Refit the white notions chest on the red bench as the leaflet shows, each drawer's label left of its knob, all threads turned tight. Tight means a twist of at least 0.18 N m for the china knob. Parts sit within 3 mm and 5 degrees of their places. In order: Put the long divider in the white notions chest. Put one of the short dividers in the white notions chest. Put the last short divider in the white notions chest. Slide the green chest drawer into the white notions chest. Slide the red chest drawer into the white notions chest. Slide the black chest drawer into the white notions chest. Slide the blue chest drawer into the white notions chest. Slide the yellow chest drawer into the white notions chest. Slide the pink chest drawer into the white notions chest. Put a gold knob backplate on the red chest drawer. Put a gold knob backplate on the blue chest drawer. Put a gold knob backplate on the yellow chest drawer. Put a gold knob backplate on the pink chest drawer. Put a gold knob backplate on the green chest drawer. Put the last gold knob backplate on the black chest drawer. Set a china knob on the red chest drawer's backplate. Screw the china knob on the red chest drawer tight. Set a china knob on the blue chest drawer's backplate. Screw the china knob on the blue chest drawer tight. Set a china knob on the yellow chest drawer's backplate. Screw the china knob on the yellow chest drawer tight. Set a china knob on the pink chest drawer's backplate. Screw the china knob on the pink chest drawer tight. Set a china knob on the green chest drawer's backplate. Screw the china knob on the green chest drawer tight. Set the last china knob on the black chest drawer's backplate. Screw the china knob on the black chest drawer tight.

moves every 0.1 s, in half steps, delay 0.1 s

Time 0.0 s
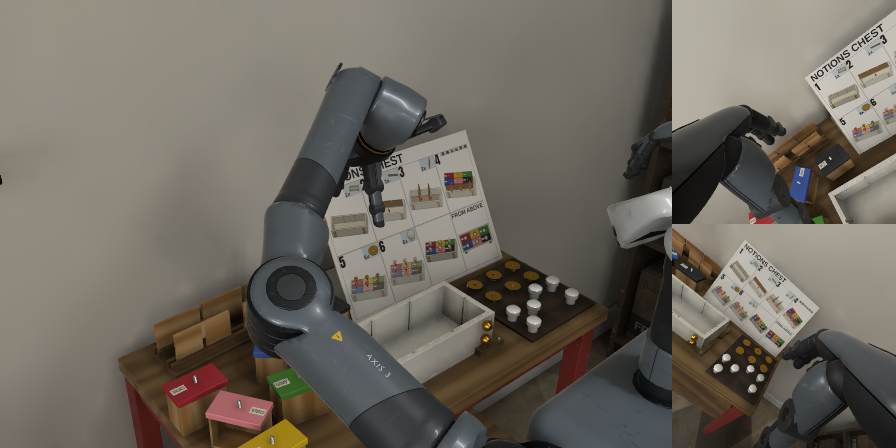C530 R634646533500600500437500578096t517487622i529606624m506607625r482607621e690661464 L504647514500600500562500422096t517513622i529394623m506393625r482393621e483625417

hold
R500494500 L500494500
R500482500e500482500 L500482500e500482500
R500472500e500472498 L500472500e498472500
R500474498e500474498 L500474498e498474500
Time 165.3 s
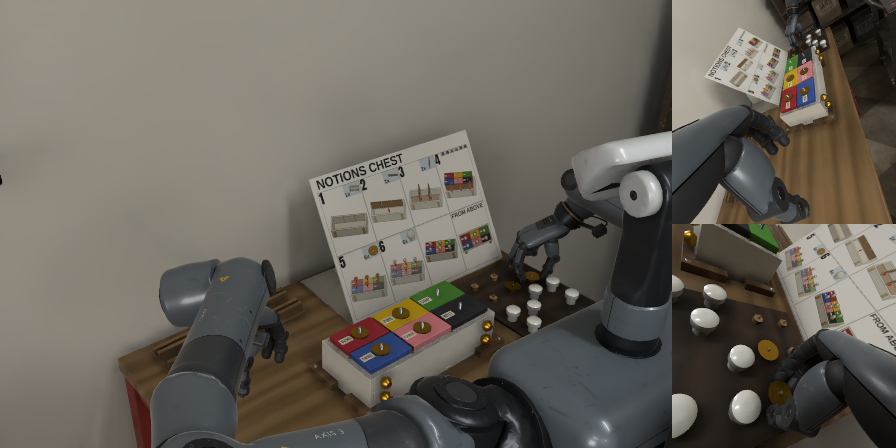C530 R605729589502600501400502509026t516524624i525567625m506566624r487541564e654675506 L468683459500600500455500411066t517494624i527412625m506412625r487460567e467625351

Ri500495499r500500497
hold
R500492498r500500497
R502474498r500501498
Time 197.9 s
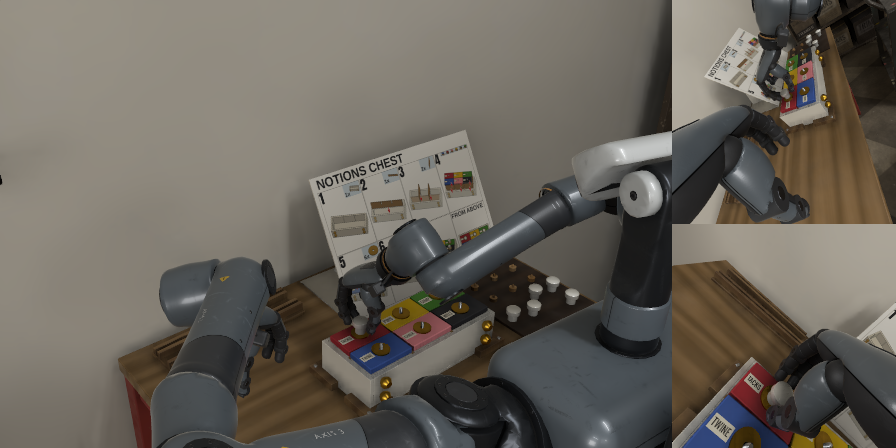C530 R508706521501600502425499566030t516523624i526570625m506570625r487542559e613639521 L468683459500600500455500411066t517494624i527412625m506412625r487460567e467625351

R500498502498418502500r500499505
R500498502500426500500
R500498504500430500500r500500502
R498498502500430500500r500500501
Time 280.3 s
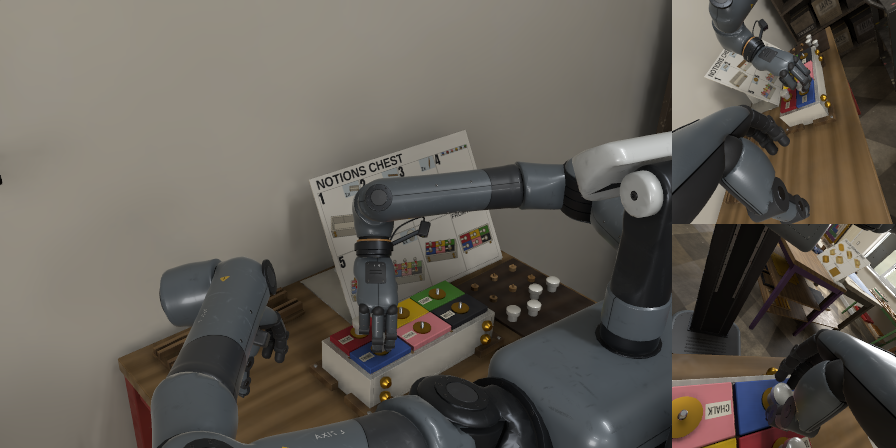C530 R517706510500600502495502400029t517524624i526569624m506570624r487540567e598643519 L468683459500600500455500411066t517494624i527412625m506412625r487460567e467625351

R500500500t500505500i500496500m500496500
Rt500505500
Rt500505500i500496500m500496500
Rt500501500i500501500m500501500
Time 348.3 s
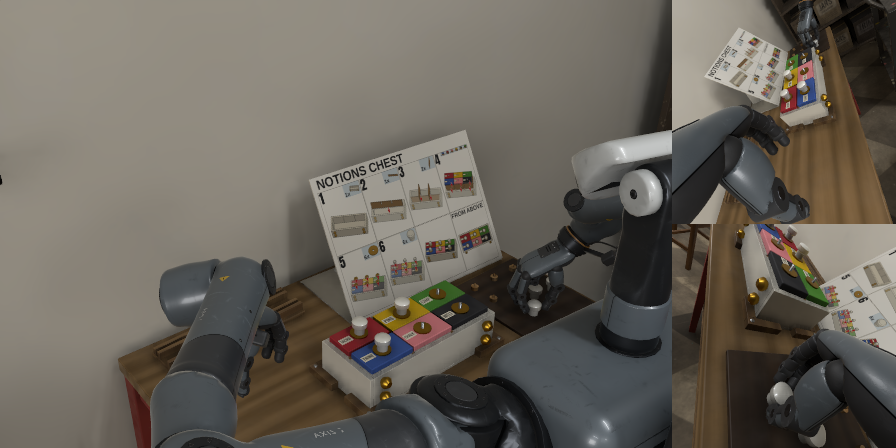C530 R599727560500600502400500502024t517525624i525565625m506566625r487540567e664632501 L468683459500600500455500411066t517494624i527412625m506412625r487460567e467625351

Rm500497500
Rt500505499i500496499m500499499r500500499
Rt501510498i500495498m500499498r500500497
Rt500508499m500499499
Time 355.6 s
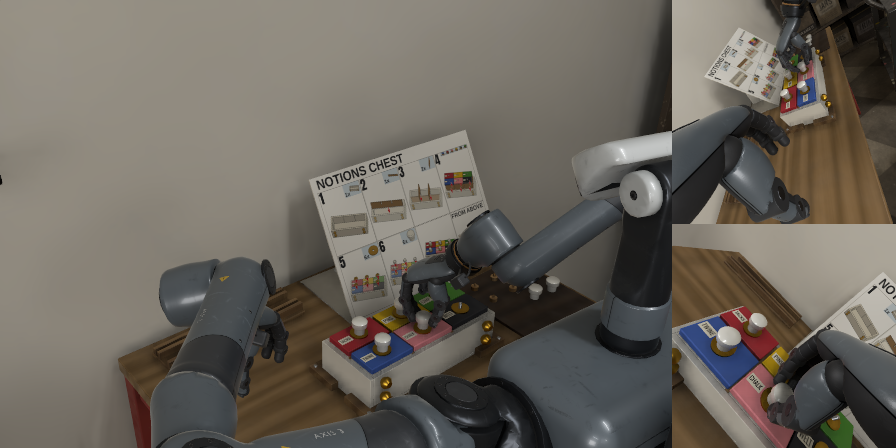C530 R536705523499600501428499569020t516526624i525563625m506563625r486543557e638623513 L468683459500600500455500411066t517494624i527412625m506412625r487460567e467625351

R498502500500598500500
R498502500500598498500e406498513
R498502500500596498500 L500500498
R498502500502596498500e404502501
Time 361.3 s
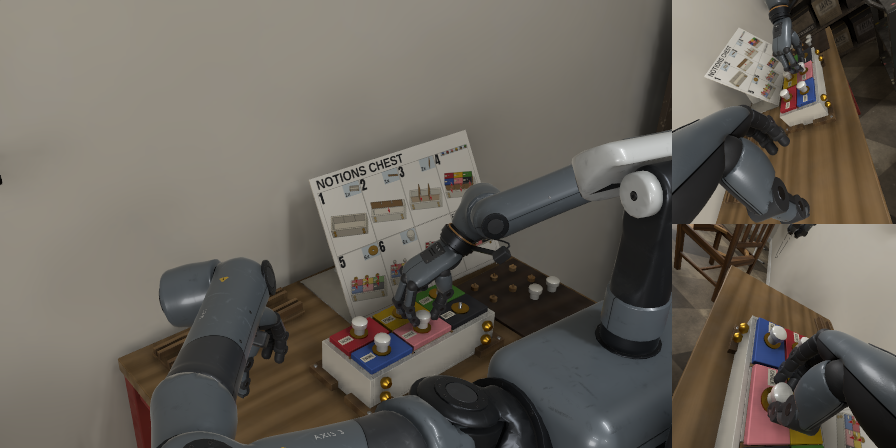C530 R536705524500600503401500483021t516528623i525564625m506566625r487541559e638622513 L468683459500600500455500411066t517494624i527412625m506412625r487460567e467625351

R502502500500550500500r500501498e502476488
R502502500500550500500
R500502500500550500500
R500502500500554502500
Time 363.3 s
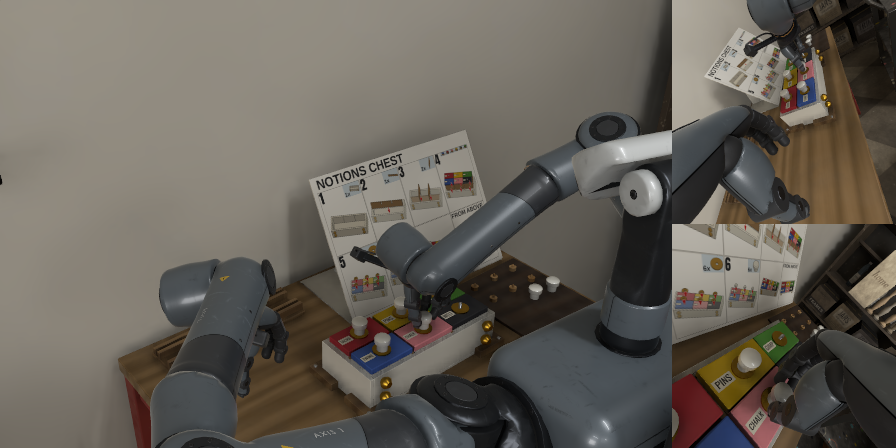C530 R535705523499600502561499579021t517528623i525565625m506566625r486542556e602624517 L468683459500600500455500411066t517494624i527412625m506412625r487460567e467625351

R500500500500458500500t500499500i500501500m500501500r500499500
R500500498500436500500i500501500m500502500r500499500
R500502498500416500500t499498500i500502500m500502500e566488502
R502500500500402500500t499498500i500502500m500503500
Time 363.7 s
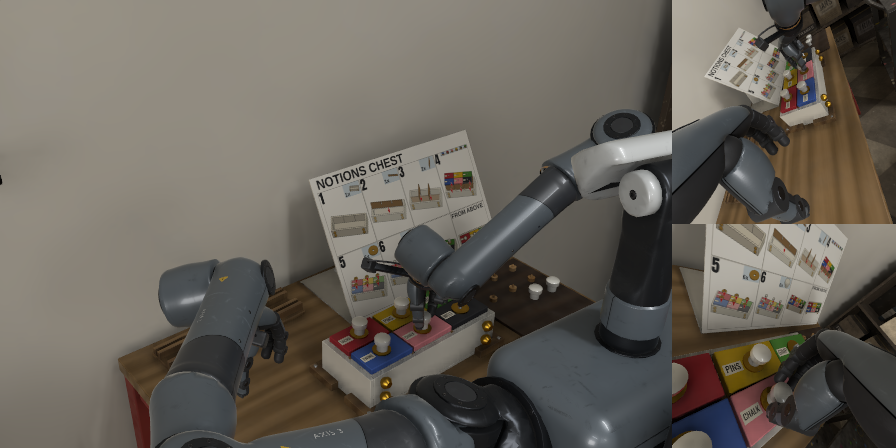C530 R535705523500600501527499596024t517526624i525566625m506567625r487542556e608623517 L468683459500600500455500411066t517494624i527412625m506412625r487460567e467625351

R502498500500396502500t499497500i500502500e602496495
R502500500500394502500
R502498500500394500500t500499500i500502500r500499505
R502498500500396500500r500499507e581498479
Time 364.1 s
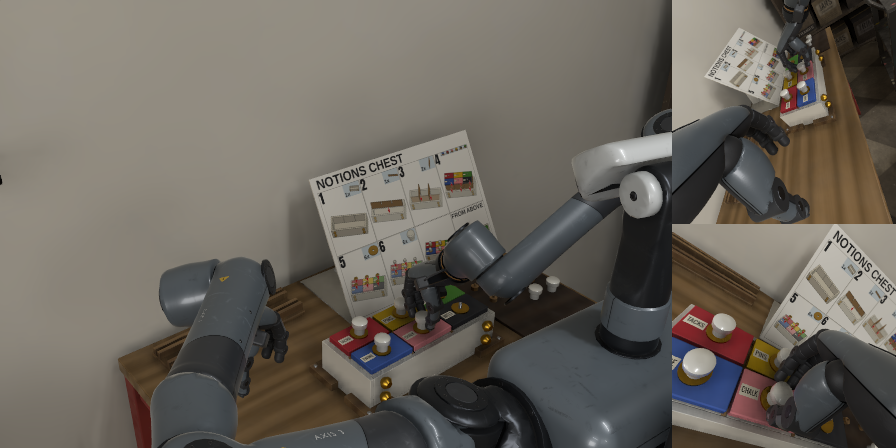C530 R536705523500600502451499587029t516524624i525568625m506570625r487542556e628622516 L468683459500600500455500411066t517494624i527412625m506412625r487460567e467625351

R500500500498402502500r500499508
R500498500498408502500e531476481
R502498502500422502500r500500503
R500498504500440502500r500500502
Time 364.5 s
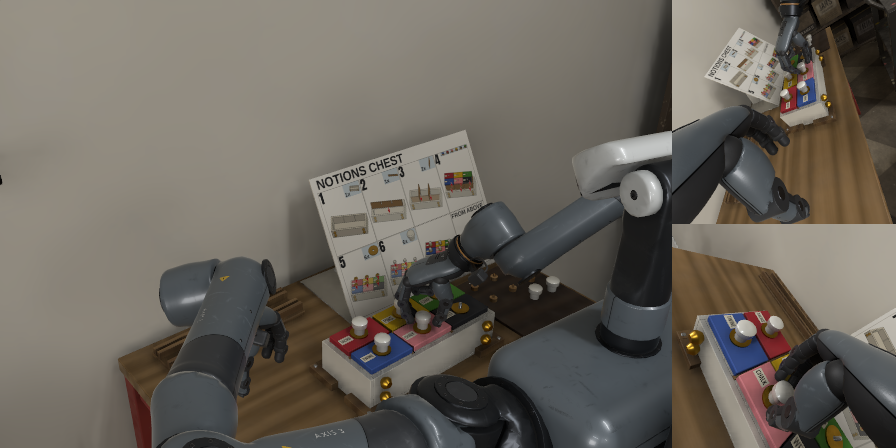C530 R536705523500600502406500533030t516524624i526570625m506570625r487540565e640620512 L468683459500600500455500411066t517494624i527412625m506412625r487460567e467625351

R500498504500450500500
R498498504500454500500e478480497
R498498500500454500500e496520510
R500500498500444498500e505558524
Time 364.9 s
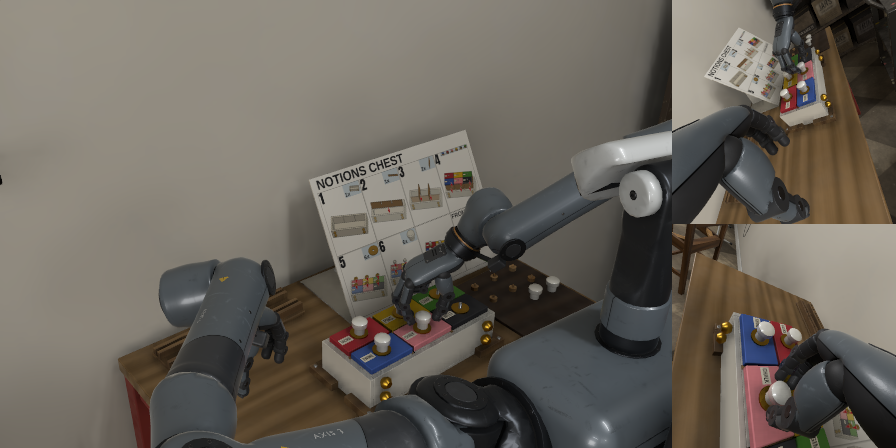C530 R536705524499600502400499496030t516524624i526570625m506570625r487540566e636614510 L468683459500600500455500411066t517494624i527412625m506412625r487460567e467625351

R502500498500436498500e503572528
R502500500498432500500e489570528
R502498500498418500500
R500500500500404500500
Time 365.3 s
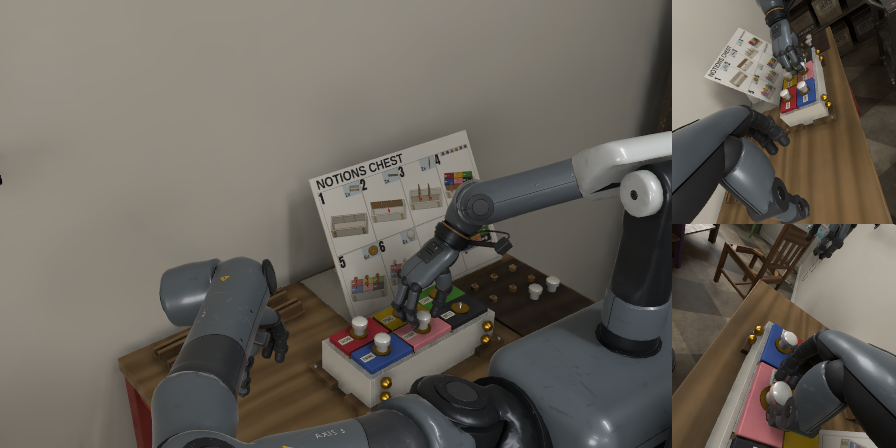C530 R536705524500600502414501449030t516524624i526570625m506570625r487540566e637627516 L468683459500600500455500411066t517494624i527412625m506412625r487460567e467625351

R498500500500396500500
R500500502500400498500e417528515
R500502502500436498500
R500500500502474498500
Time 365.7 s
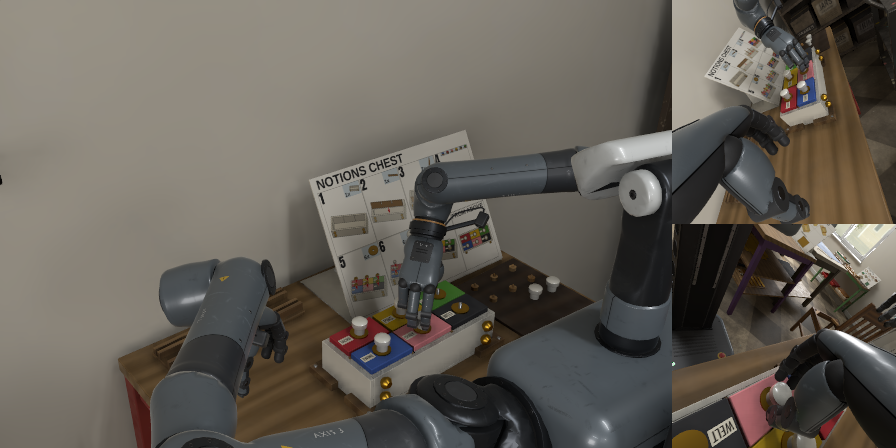C530 R536705524499600502469501405030t516524624i526570625m506570625r487540566e622637521 L468683459500600500455500411066t517494624i527412625m506412625r487460567e467625351

hold
hold
R500502500500502500500
hold
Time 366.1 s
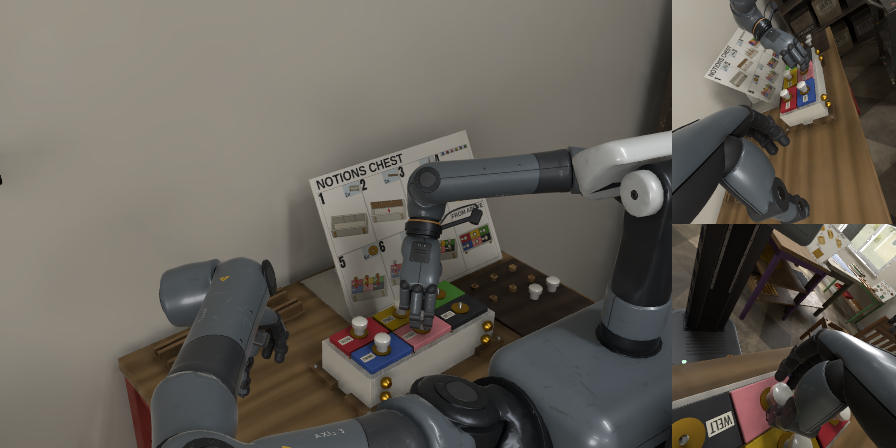C530 R536705524500600502474502403030t516524624i526570625m506570625r487540566e619637521 L468683459500600500455500411066t517494624i527412625m506412625r487460567e467625351

R500500500t500505500i499493500m500494500
hold
Rt500505500i499492499m500494500
Rt500499500i500497499
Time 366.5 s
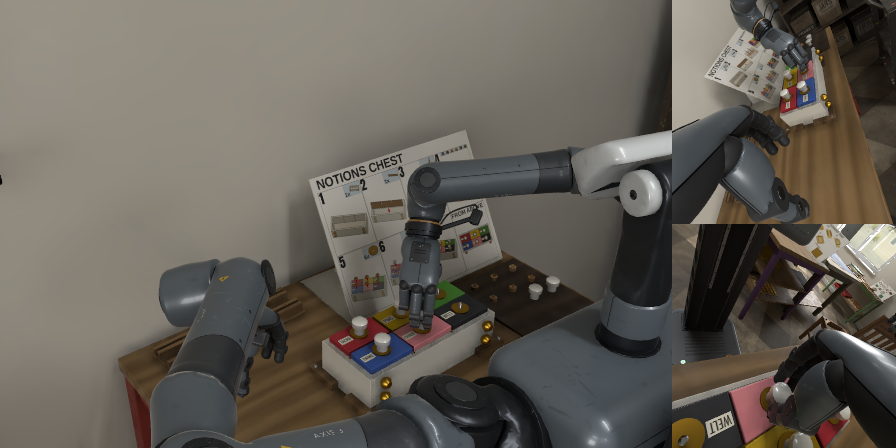C530 R536705524500600502474502404022t516526624i525565626m506565625r487540566e619637521 L468683459500600500455500411066t517494624i527412625m506412625r487460567e467625351

Rt501504499i500496499m500498499
Rt501509497i500494498m500497498r500500497
R500500500500512500500t501510498
R500500500500538500500m500497499r500500497
R500500498500564500500r500500497e554482492
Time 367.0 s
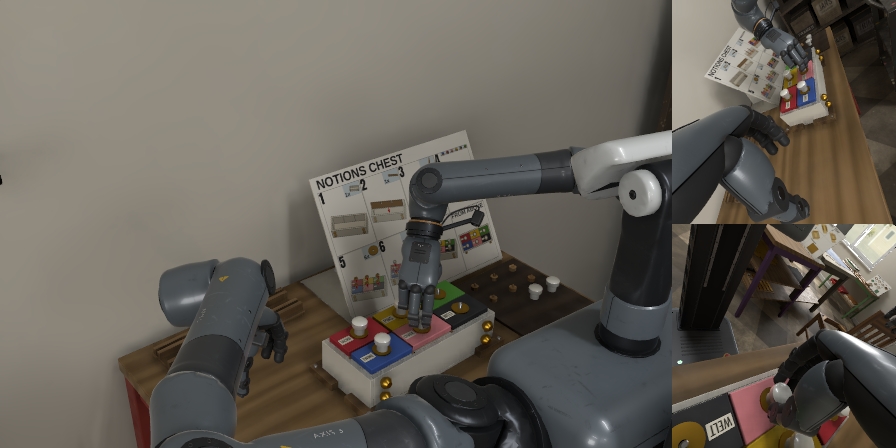C530 R536706524500600502466502406021t516527623i525564625m506564624r487541564e620637521 L468683459500600500455500411066t517494624i527412625m506412625r487460567e467625351

R502500498500582500500r500500497
R502500498500592500500r500500497e573464478
R500502500500594502500
R500502500500586502500r500501497
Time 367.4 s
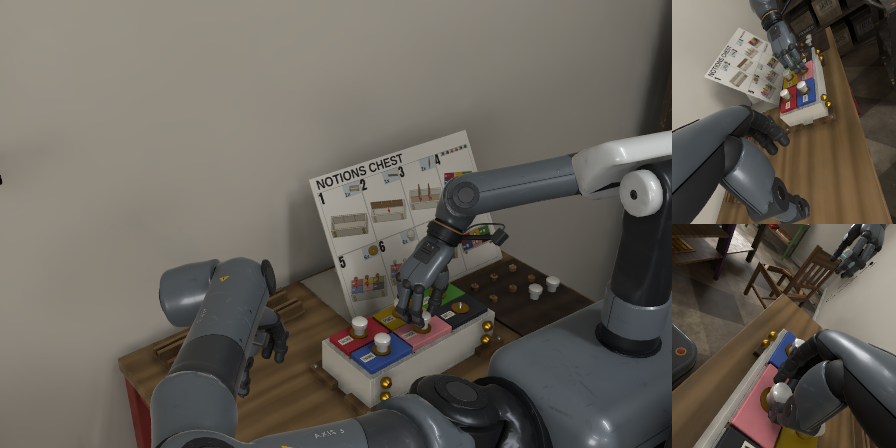C530 R536705524501600502417502444020t516527623i525564625m506564625r487541560e633632518 L468683459500600500455500411066t517494624i527412625m506412625r487460567e467625351

R500500500500574500500e527454477
R500502500500564500500
R500502500500558502500r500501498
R502500498500556502500e512488490
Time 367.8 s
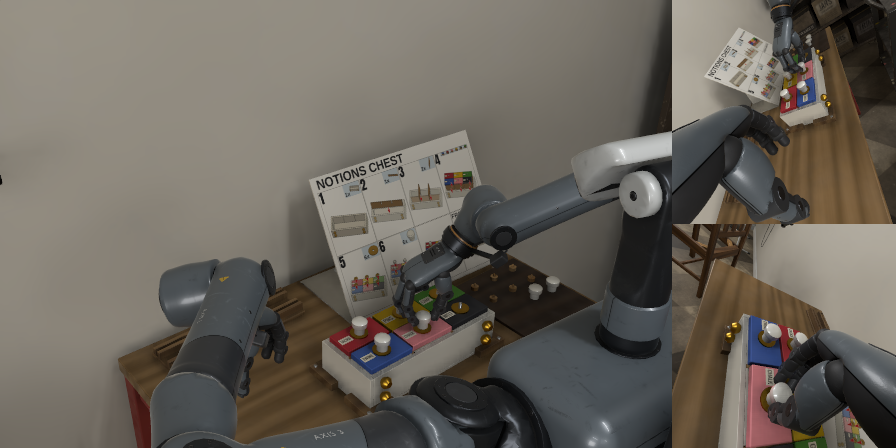C530 R536705524500600502400500495020t516527623i525564625m506564625r487542558e640623513 L468683459500600500455500411066t517494624i527412625m506412625r487460567e467625351

R500502498500556500500
R500502500500556500500
R500502500500568500500
R498502500500584500500
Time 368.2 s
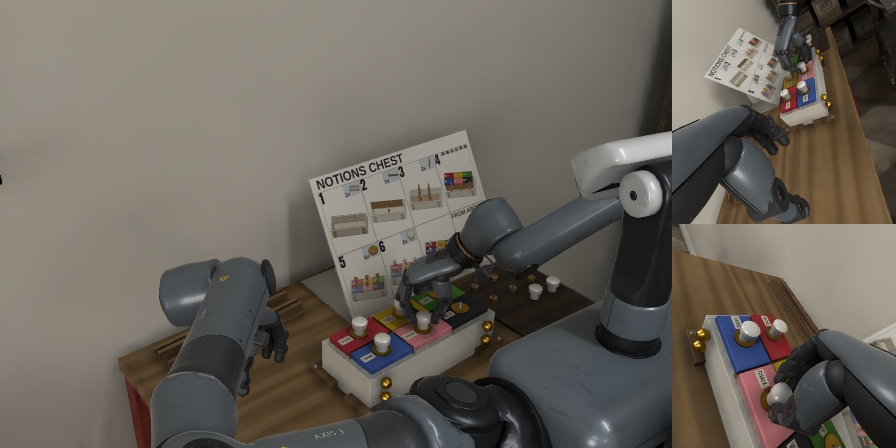C530 R536705523500600501407500537020t515527623i525564625m506564625r486542556e642623512 L468683459500600500455500411066t517494624i527412625m506412625r487460567e467625351

R498502500502594500500t503508498r500501500e453512521
R498502500502598500500
R498502502500598500500
R500502502500596500500e407502515
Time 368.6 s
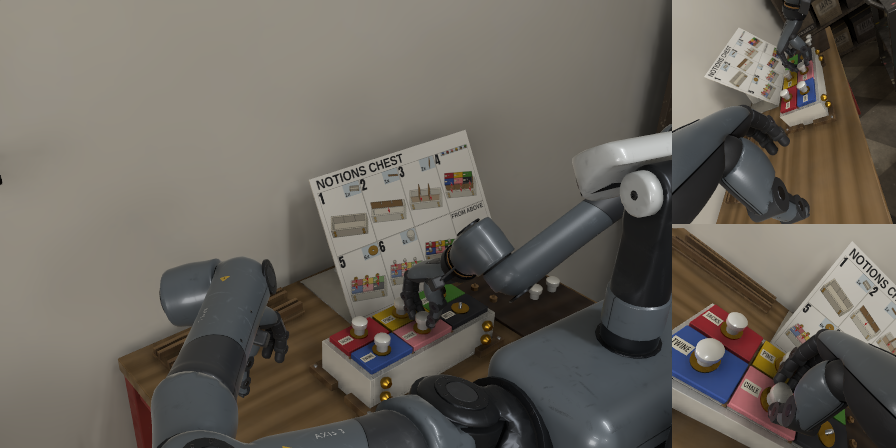C530 R535705523499600501453498588020t516527623i525564625m506564625r486543556e634627516 L468683459500600500455500411066t517494624i527412625m506412625r487460567e467625351

R500502500500598498500
R500500500500598498500
R500500502500596498500e412508499
R500502500500598496500
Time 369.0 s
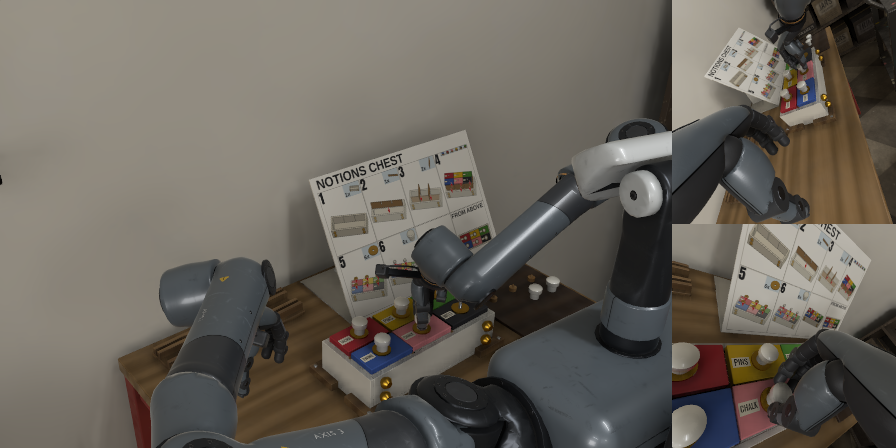C530 R535705523498600501523499597020t516527623i525564625m506564625r486543556e615628519 L468683459500600500455500411066t517494624i527412625m506412625r487460567e467625351

R502500498500572496500
R502500498500532498500
hold
hold
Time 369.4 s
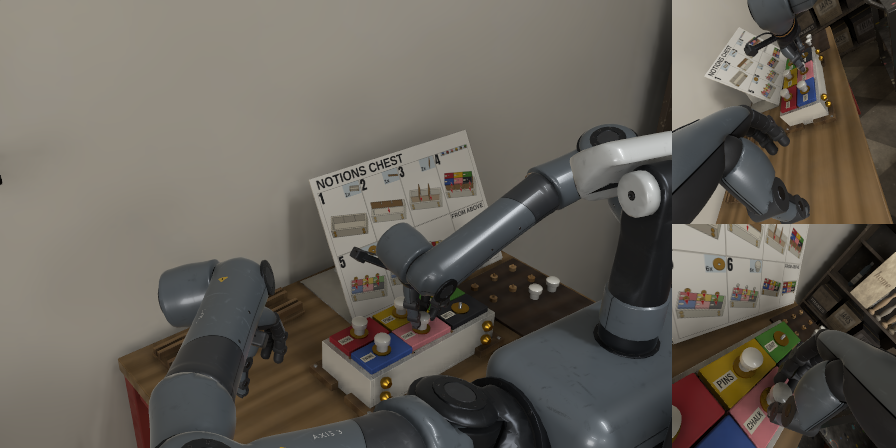C530 R535705523499600502561499579020t517527623i525564625m506564625r486543556e604630519 L468683459500600500455500411066t517494624i527412625m506412625r487460567e467625351

hold
hold
R500500500500494498500t501506499i500496499m500498499
R500500500500482500500t500502500i500499500m500499500
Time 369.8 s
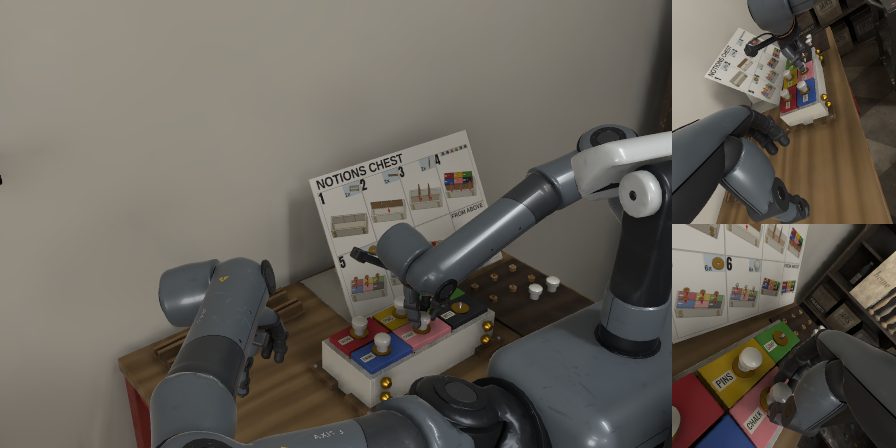C530 R535705523499600502561499580020t517527623i525564625m506564625r486543556e603630519 L468683459500600500455500411066t517494624i527412625m506412625r487460567e467625351

R500500500500460500500t500499500i500501500m500501500
R500500500500436500500t500499500i500501500m500502500e544484501
R502500500500416500500t500498500i500502500m500503500
R502500498500402500500t500498500i500502500m500503500
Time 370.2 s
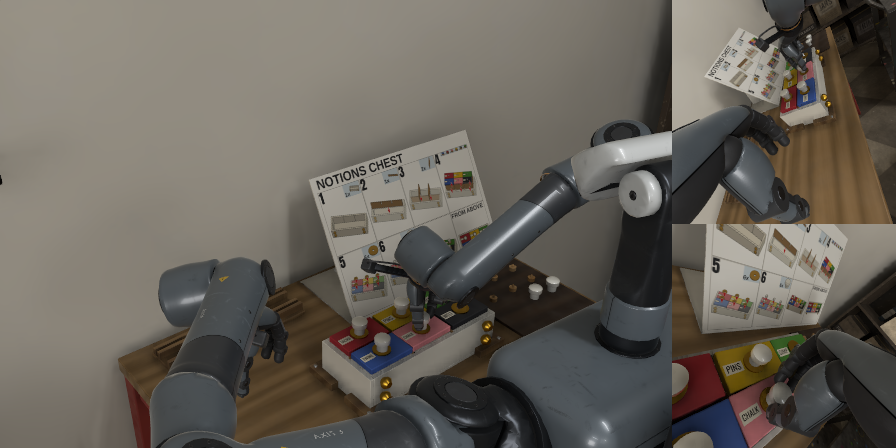C530 R535705523500600502527498596024t517525624i525566625m506565625r486543556e609628519 L468683459500600500455500411066t517494624i527412625m506412625r487460567e467625351

R502500498498394500500t500497500i500502500e598496493
R502500500498394500500t500499500i500503500m500503500r500499502
R502498500500396502500t500501500
R502500500500396502500t500501500r500499504e585496477
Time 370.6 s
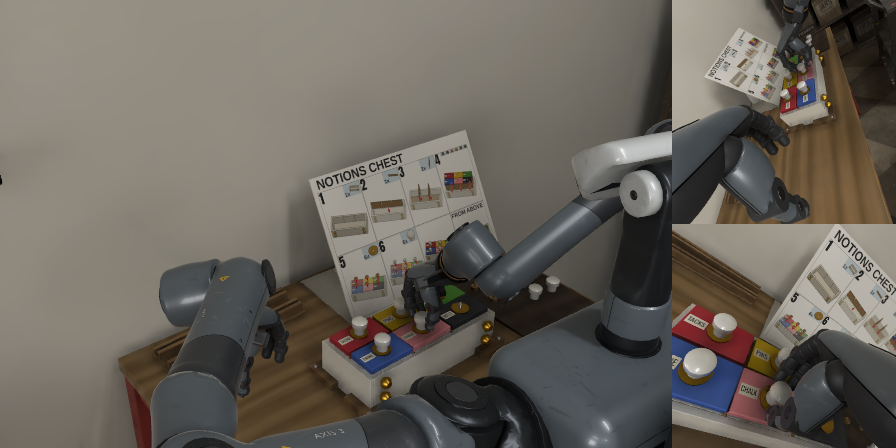C530 R536706523501600501451499587029t517523624i525569625m506569625r486543557e629627517 L468683459500600500455500411066t517494624i527412625m506412625r487460567e467625351

R500498500500402502500r500499505
R500498500498408502500r500498506e531472479
R500500500498420500500r500499505
R498498504500436502500
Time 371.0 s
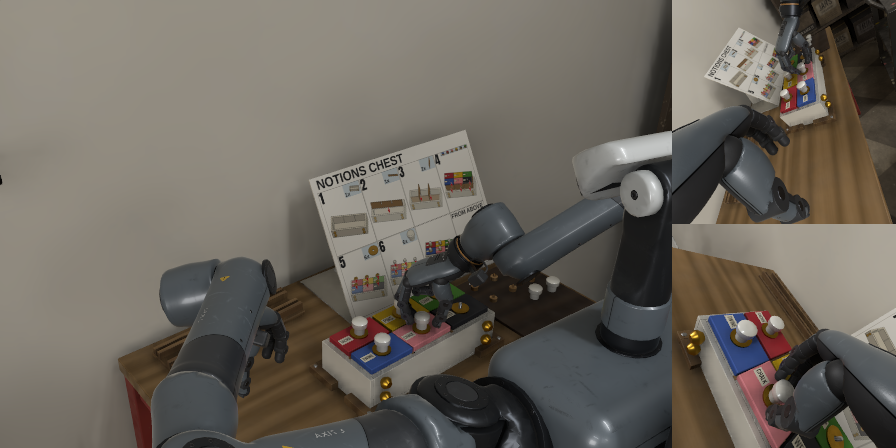C530 R536706523501600502406500533030t517524624i526570625m506570625r487541563e642624513 L468683459500600500455500411066t517494624i527412625m506412625r487460567e467625351

R500498504500446500500r500500502
R502498504500450500500
R500498502500444500500e488518512
R500500498500438500500e495552522
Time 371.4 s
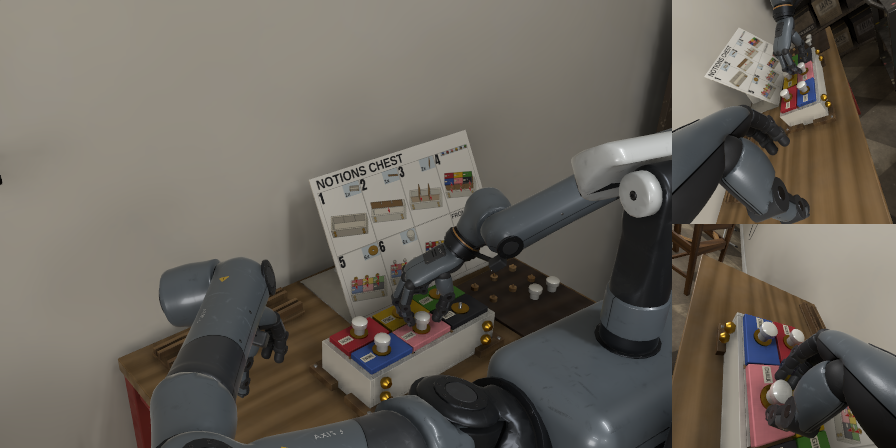C530 R536705524499600502400500492030t517524624i526570625m506570625r487540566e639618512 L468683459500600500455500411066t517494624i527412625m506412625r487460567e467625351

R500500498500434500500e495564524
R502498500500426500500
R502500500500410498500
R498500500500398498500
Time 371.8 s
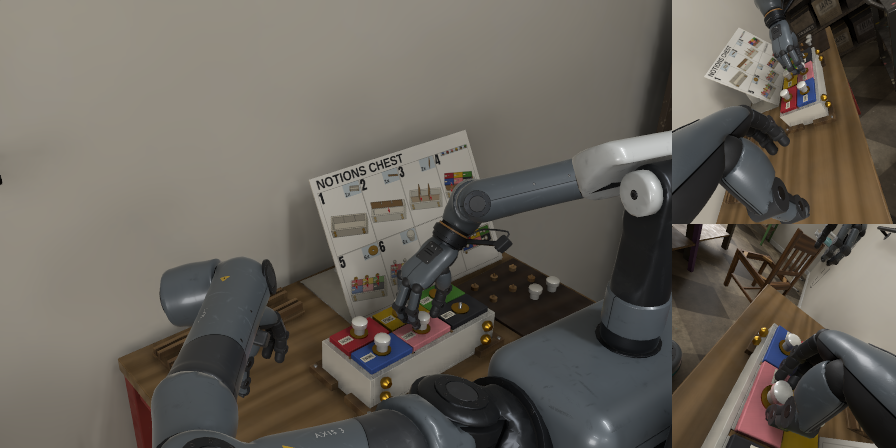C530 R536705524500600503418501442030t517524624i526570625m506570625r487540566e636630516 L469683459500600500455500411066t517494624i527412625m506412625r487460567e467625351

R498500500498394500500
R500500500498414500500
R500502502500456498500
hold
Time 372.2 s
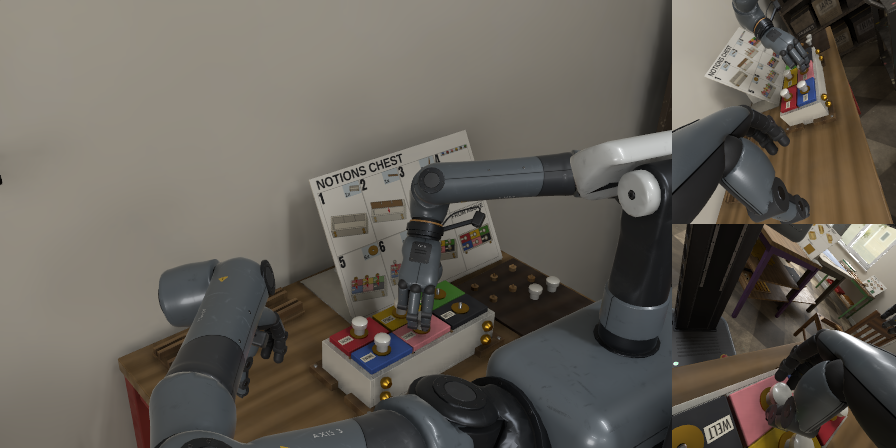C530 R536706524499600501472501404030t517524624i526570625m506570625r487540566e621639521 L468683459500600500455500411066t517494624i527412625m506412625r487460567e467625351

R502498500
hold
hold
R500502500t500502500i500496500m500497500
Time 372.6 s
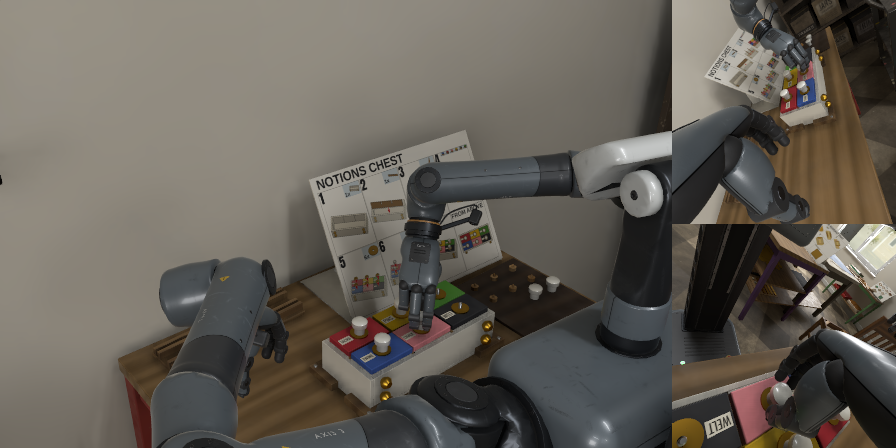C530 R536706524500600502474501403030t517524624i526570625m506570625r487540566e619640521 L468683459500600500455500411066t517494624i527412625m506412625r487460567e467625351

Rt500505500i499493500m500495500
Ri499493499m500495500
Rt500504500i500497499m500495500
Rt500502499i500496499m500499499
Rt500506499i500495499m500498499r500500499
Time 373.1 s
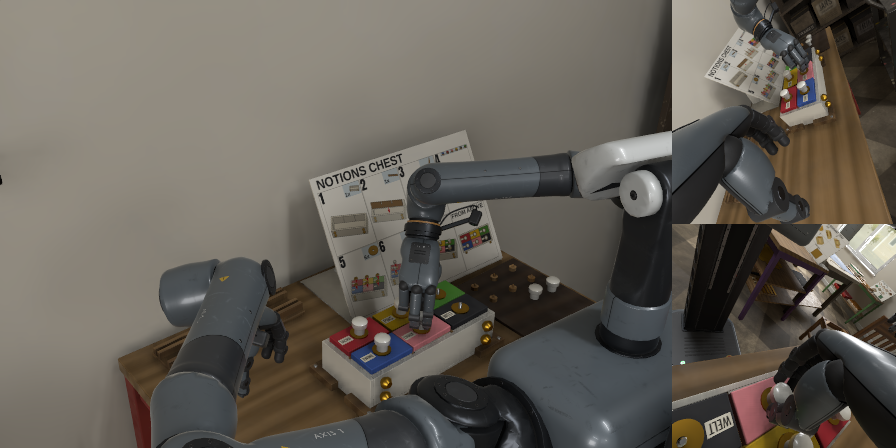C530 R536706524500600502474502404023t517526624i525565625m506565625r487540566e619640521 L468683459500600500455500411066t517494624i527412625m506412625r487460567e467625351

R500500500500504500500t500508498i499494499m500497498r500500497
R502500500500526500500e524488497
R502500500502552500500t501508498i499494499m500496499r500500497
R502500500502574500500r500500497
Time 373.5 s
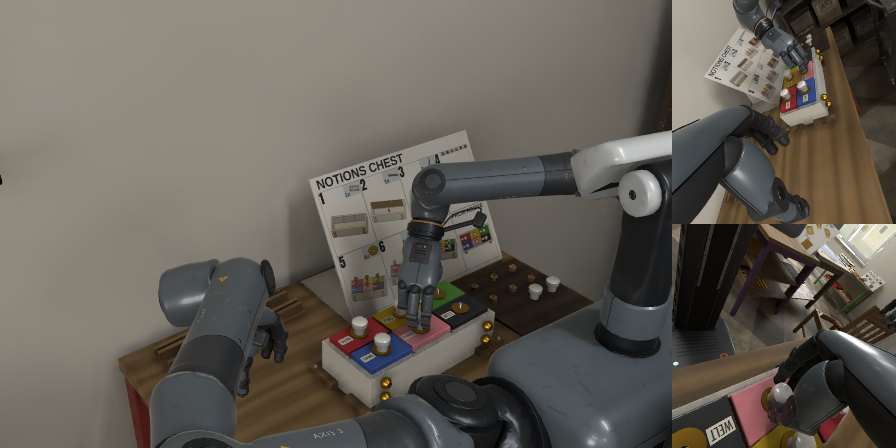C530 R536706524500600502461502408021t516527623i525564625m506565624r487541563e621639521 L468683459500600500455500411066t517494624i527412625m506412625r487460567e467625351

R502500500500588502500e571470482
R500500500500594502500r500500497
R500502500500592500500
R500502500500582500500r500501497e537454477
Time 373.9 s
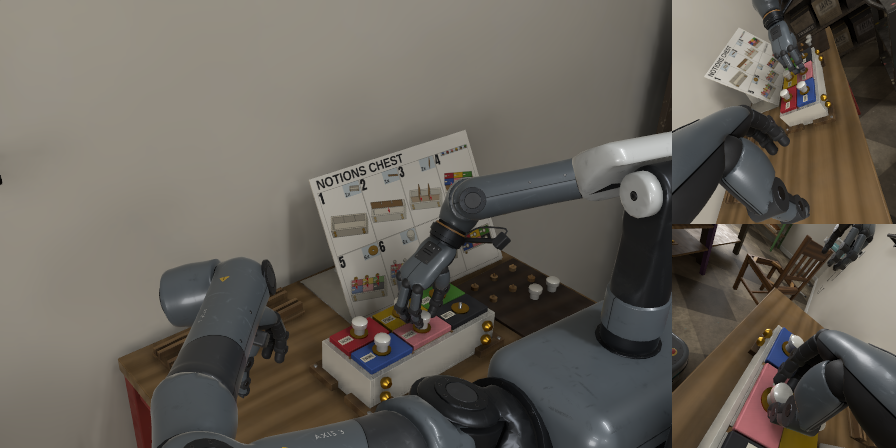C530 R536706524500600503413502451021t516527623i525564625m506565625r487541560e635632517 L468683459500600500455500411066t517494624i527412625m506412625r487460567e467625351

R500502500500570502500
R502502500500562502500
R502500498500560500500t503509498r500501499e512490490
R500502498500560500500
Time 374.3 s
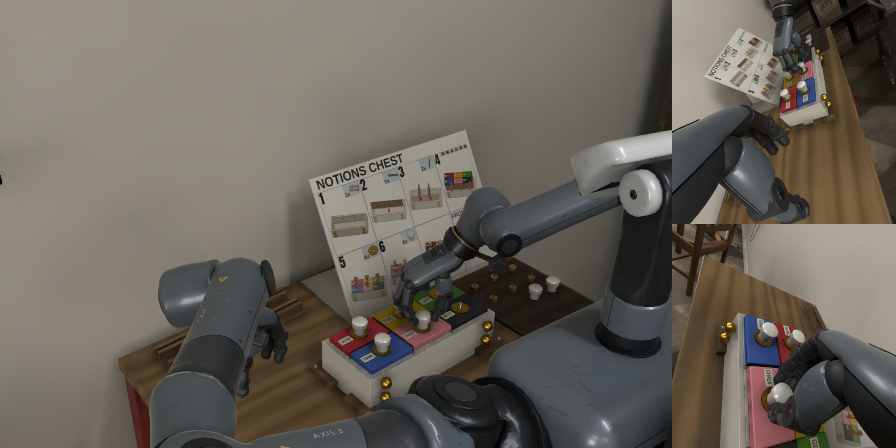C530 R536705524500600502400500502021t516527623i525564625m506565625r487542558e642625513 L468683459500600500455500411066t517494624i527412625m506412625r487460567e467625351

R500502498502560502500
R500500500502570500500
R500502500500584500500e480520513
R498502500500594500500
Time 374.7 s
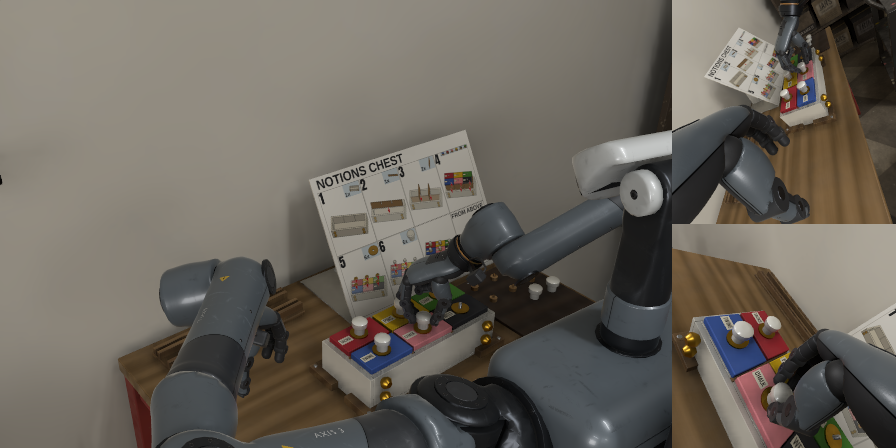C530 R536705523500600502413499550021t517527623i525564625m506565625r487542557e643628513 L468683459500600500455500411066t517494624i527412625m506412625r487460567e467625351

R498502500500596500500
R500502500500596500500e419502521
R500502500502596500500
R498502500502598498500
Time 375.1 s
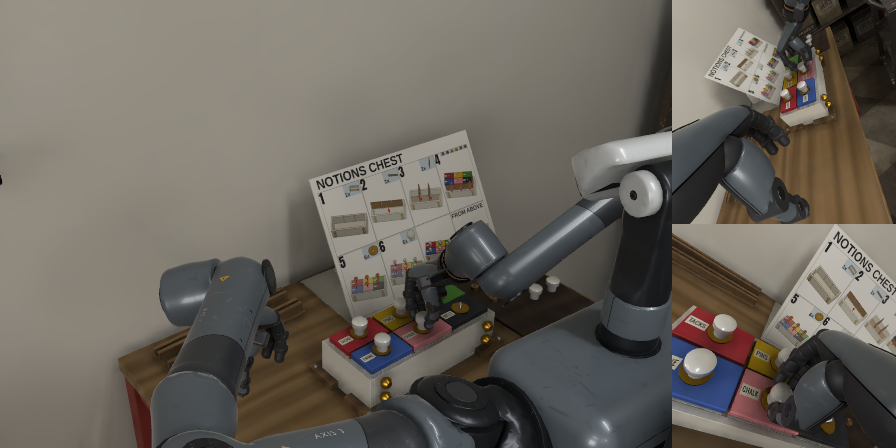C530 R536705523499600501467498594021t517527623i525564625m506565625r487542557e631630518 L468683459500600500455500411066t517494624i527412625m506412625r487460567e467625351

R498502500500598498500e400508507
R500500500498598498500
R502500500500598498500e420514497
R502502498500574496500e436498492
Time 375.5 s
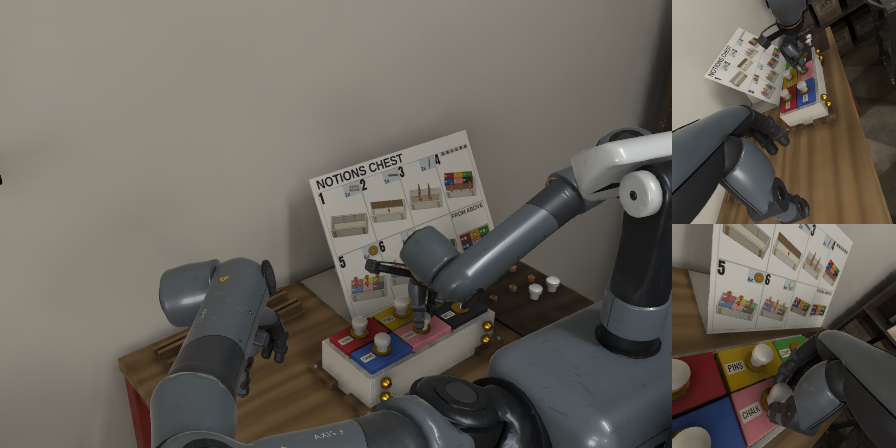C530 R535705524498600502540499592021t517527623i525564625m506565625r487542557e612632520 L468683459500600500455500411066t517494624i527412625m506412625r487460567e467625351

R500500498500534496500
R502500498
R502500498498502500500
hold
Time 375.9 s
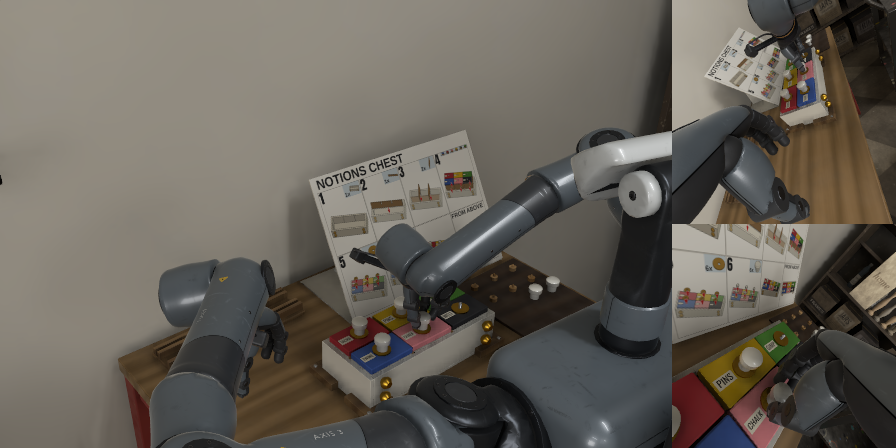C530 R535705523500600502561498579021t517527623i525564625m506565625r487542557e604631519 L468683459500600500455500411066t517494624i527412625m506412625r487460567e467625351

R500502500500500500500
R500500500500496500500t501504499i500497499m500498499
R500500498500490500500t501500500i500500501m500499500
R500500500500472500500t500499500i500501500m500501500
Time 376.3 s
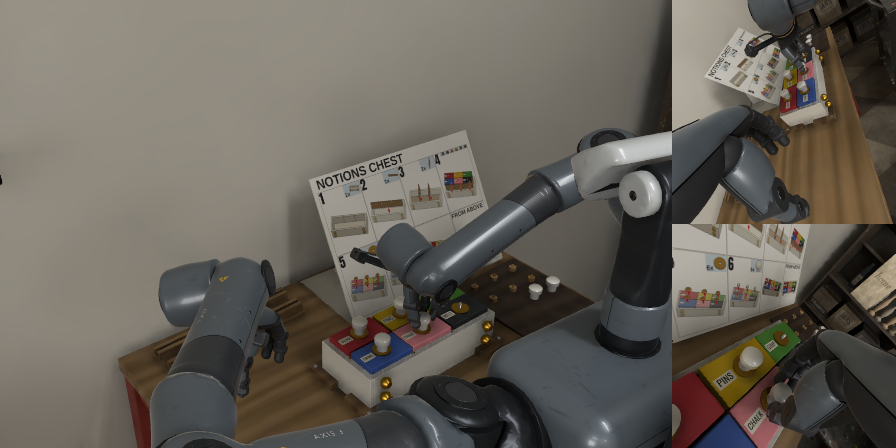C530 R535705523499600502559499580022t518526623i525564626m506565625r487542557e604632519 L468683459500600500455500411066t517494624i527412625m506412625r487460567e467625351

R500500500500448500500t500499500i500501500m500502500
R502500500500426500500t499498500i500502499m500503500
R502500498500408500500t499497500i500503500m500503500e578486500
R502500498500398500500i500503500m500503500
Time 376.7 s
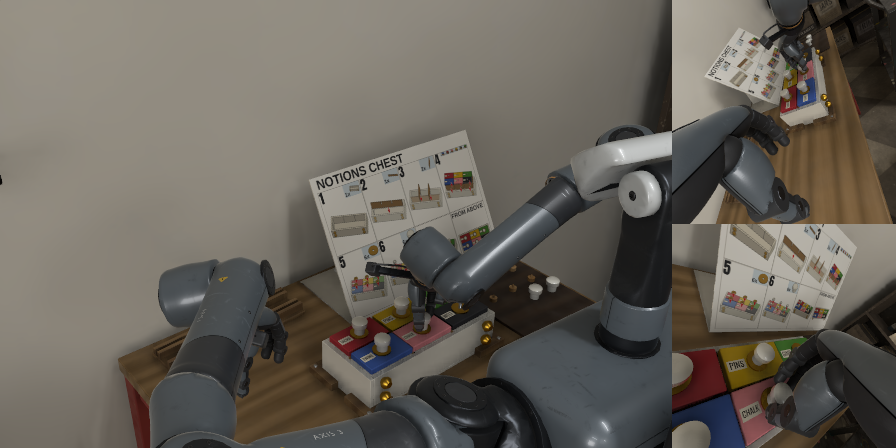C530 R535705523500600502518498598026t518525623i525566625m506567625r487542557e612631520 L468683459500600500455500411066t517494624i527412625m506412625r487460567e467625351

R502498500500394500500t500499500i500505500r500499503e602492489
R502500500500394500500t500501500i500503499r500498506
R502500500500396502500i500501499r500498507
R502498500498400502500r500499506e573492474
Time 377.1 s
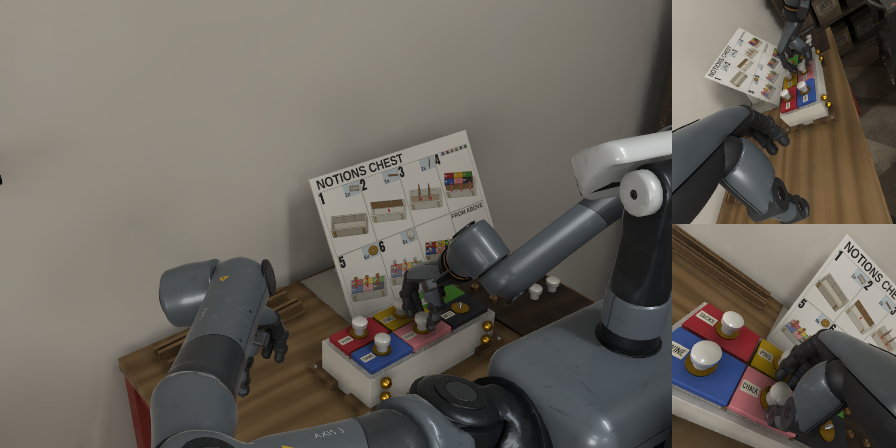C530 R536706523501600502442499582030t517523623i526571625m506570625r487541561e632629517 L468683459500600500455500411066t517494624i527412625m506412625r487460567e467625351

R502498500498406500500
R498498500500412500500t499500500r500500502e517466483
R498500502500428502500
R500498504498442502500r500500501
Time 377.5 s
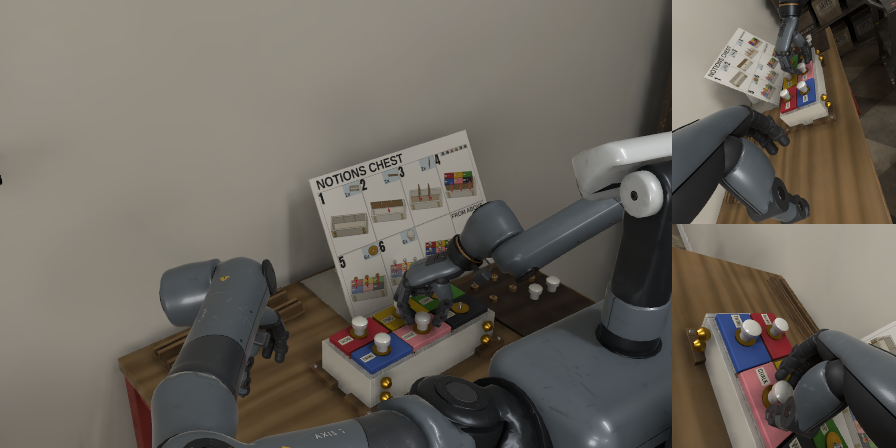C530 R536706523500600503404500526030t517524623i526570625m506570625r487540566e642625513 L468683459500600500455500411066t517494624i527412625m506412625r487460567e467625351

R502498504500446500500
R500498504502446500500e484498505
R500498500500440500500e492532516
R500500498498434498500e491560524
